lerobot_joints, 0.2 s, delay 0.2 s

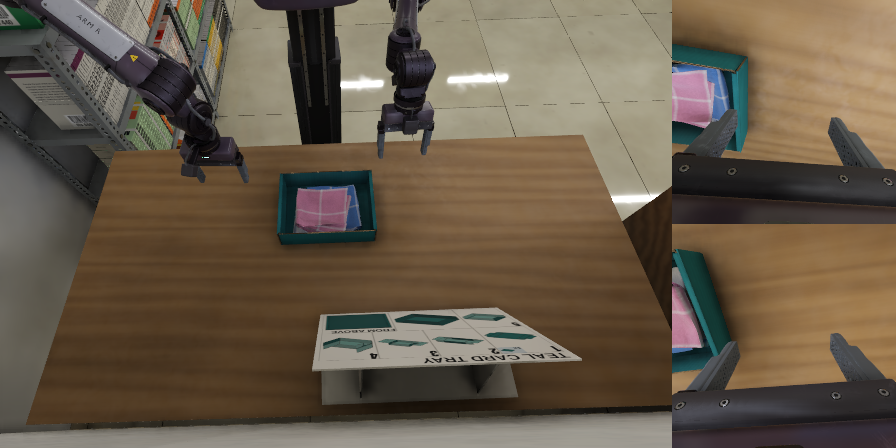R joints 93 56 -124 115 -60 -10 -28, 376 -245 152, 0 1 -100, -12 -99 -1, 97. L joints -30 8 -11 132 19 -87 -5, 341 198 152, 24 -2 -97, -1 100 -2, 98. Torso joints 874. Base. Camera 912 -1 871, -47 2 -88, 9 100 -2
{"right_j1.pos": 93.3, "right_j2.pos": 56.4, "right_j3.pos": -123.5, "right_j4.pos": 115.5, "right_j5.pos": -60.4, "right_j6.pos": -10.5, "right_j7.pos": -27.7, "right_grip.pos": 89, "left_j1.pos": -29.8, "left_j2.pos": 7.7, "left_j3.pos": -11.0, "left_j4.pos": 131.5, "left_j5.pos": 19.0, "left_j6.pos": -86.8, "left_j7.pos": -4.5, "left_grip.pos": 89, "t1.pos": 874.5, "forward.pos": 0.0, "left.pos": 0.0, "turn_left.pos": 0.0}

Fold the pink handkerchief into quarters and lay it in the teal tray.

{"right_j1.pos": 93.1, "right_j2.pos": 58.2, "right_j3.pos": -123.9, "right_j4.pos": 116.5, "right_j5.pos": -60.7, "right_j6.pos": -11.6, "right_j7.pos": -28.0, "right_grip.pos": 89, "left_j1.pos": -31.7, "left_j2.pos": 1.0, "left_j3.pos": -3.7, "left_j4.pos": 131.9, "left_j5.pos": 11.9, "left_j6.pos": -85.8, "left_j7.pos": -7.2, "left_grip.pos": 89, "t1.pos": 876.2, "forward.pos": 0.1, "left.pos": 0.2, "turn_left.pos": 0.0}
